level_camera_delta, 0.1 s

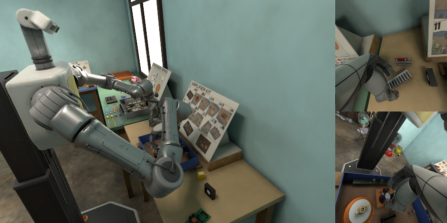R -82 585 792, 0 100 3, -97 -1 23, 37, tips 14 24 134, 26 77 135, 7 77 135, -11 43 71. L -133 599 1150, -16 95 -27, -51 -31 -80, 50, tips 13 -17 134, 26 -84 135, 7 -84 135, -11 -44 71. Base. Camera 684, -4 44 90, 100 8 0

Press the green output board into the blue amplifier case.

R519500447499484501501t500500500i500500500m500500500r500500500 L500500499500500500501t500500500r500500500 B500500500
